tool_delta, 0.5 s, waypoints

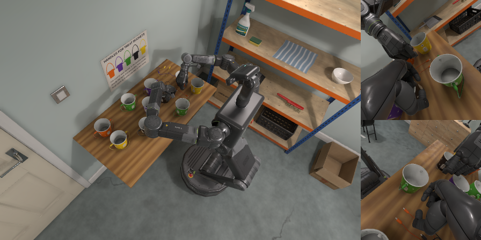R 113 1205 1029, 19 98 -2, -45 7 -89, 12, tips 18 28 107, 17 66 108, 7 44 74, -10 40 66, -21 39 60. L 10 1182 903, 5 100 -2, -60 1 -80, 11, tips 17 -29 106, 17 -66 108, 6 -43 74, -10 -40 66, -21 -40 59. Base. Camera 2143, 6 85 52, 100 -7 0

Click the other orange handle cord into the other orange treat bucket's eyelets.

R500499501500500500501t500500500i500500500m500500500r500500500l500500499 L500498500499500500499t500500500i500501500m500500500r500500500l500500500 B493472499
